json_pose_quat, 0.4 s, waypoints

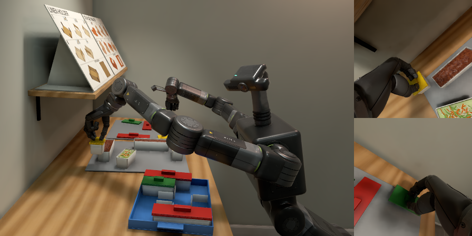R 435 -655 912, 1 1 -100, -10 -100 -1, 12, tips 15 33 125, 24 59 126, 7 60 125, -10 42 59, -21 41 53. L 713 -8 978, 0 0 -100, -99 14 0, 12, tips 15 -33 125, 24 -60 126, 6 -59 125, -10 -42 60, -22 -41 55. Base. Camera 475 1121 1365, -5 -97 -25, -100 3 7
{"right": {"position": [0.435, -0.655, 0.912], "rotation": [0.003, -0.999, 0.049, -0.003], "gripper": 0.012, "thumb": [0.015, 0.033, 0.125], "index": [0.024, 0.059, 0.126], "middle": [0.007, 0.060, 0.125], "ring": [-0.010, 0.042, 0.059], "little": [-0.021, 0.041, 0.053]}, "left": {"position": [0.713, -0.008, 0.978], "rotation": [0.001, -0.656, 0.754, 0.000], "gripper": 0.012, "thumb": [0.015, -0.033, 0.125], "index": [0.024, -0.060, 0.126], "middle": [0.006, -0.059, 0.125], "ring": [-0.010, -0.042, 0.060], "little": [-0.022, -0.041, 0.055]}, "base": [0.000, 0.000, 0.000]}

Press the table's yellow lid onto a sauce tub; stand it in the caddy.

{"right": {"gripper": 0.000, "thumb": [0.016, 0.040, 0.123], "index": [0.024, 0.055, 0.125], "middle": [0.006, 0.058, 0.125], "ring": [-0.010, 0.041, 0.059]}, "left": {"position": [0.665, 0.039, 0.985], "rotation": [0.002, -0.650, 0.760, 0.000], "gripper": 0.000, "thumb": [0.015, -0.038, 0.123], "index": [0.023, -0.058, 0.125], "middle": [0.006, -0.056, 0.124]}}
